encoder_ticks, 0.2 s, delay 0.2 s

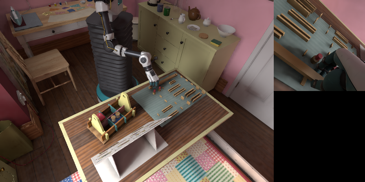R joints 10 17 81 -3 -60 35, 492 -406 40, 0 0 -100, 84 -54 0, 14, tips 17 33 127, 22 63 127, 3 62 128, -10 40 66, -21 39 60. Torso joints 410. Base. Camera 624 -1317 966, -19 65 -74, 95 31 3
2167,2246,2971,2014,1366,2446,14,17,33,127,22,63,127,3,62,128,-10,40,66,-21,39,60,410,0,0,2048

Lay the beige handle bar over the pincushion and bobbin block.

2176,2310,3148,2095,1191,2450,0,18,56,119,21,51,124,4,52,124,-10,40,66,-21,39,60,410,0,0,2048
